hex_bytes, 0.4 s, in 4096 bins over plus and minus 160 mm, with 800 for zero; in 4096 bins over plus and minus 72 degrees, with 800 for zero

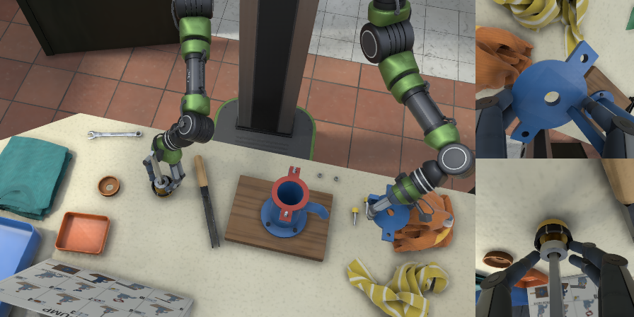R -211 1220 556, -21 88 -43, 88 -1 -47, 43, tips 0 -30 145, 12 30 146, -12 29 146. L 388 1116 425, -18 98 -9, -92 -20 -32, 66, tips 0 43 143, 12 -41 145, -12 -38 145. Camera 1277, 1 89 46, 100 -1 0

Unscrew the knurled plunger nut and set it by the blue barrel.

7FE8148009AA802B12B118007F28048007A78078007B580B806800804800800800978800800800800800800800800800
